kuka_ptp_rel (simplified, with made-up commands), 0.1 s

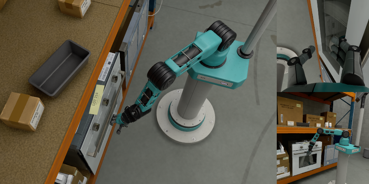R joints 34 81 79 20 6 52, 443 -411 630, 0 -42 -91, -1 -91 42, 36, tips 0 -25 122, 19 25 123, 0 25 123, -19 24 123. Camera 991 -156 2175, -45 -11 -89, -28 96 2

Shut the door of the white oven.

PTP_REL {A1 0.29, A2 0.06, A3 -0.43, A4 -0.06, A5 0.25, A6 -0.38}
GRIP(34.2)
SET_index({index_x 0.0, index_y -1.6, index_z 0.0})
